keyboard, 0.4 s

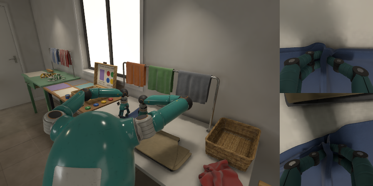R 23 678 1009, 0 100 1, -67 0 -74, 3, tips 0 -8 138, 12 12 142, -12 12 142. L -132 678 1148, 0 100 1, 66 -1 75, 4, tips 0 9 139, 12 -14 142, -12 -12 142. Base. Camera 695, 0 36 93, 100 0 0

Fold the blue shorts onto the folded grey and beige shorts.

R> f2 z11 thumb 0 -11 4 index 0 10 4 middle 0 9 3 L> f2 z11 thumb 0 9 3 index 0 -7 3 middle 0 -7 3
